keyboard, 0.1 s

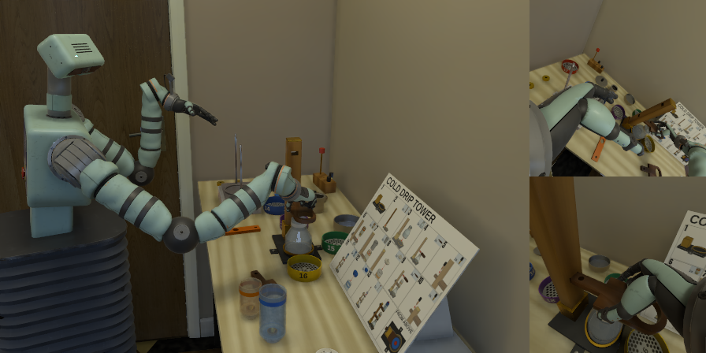R 107 614 1391, -11 84 54, 98 -1 20, 39, tips 12 4 104, 12 73 105, 5 38 53. L -197 404 1644, 61 25 -75, -64 -40 -66, 81, tips 13 10 103, 18 -89 104, 3 -90 105. Base. Camera 1570, 0 35 94, 100 0 0

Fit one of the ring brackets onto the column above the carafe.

R> r1 w3 x15
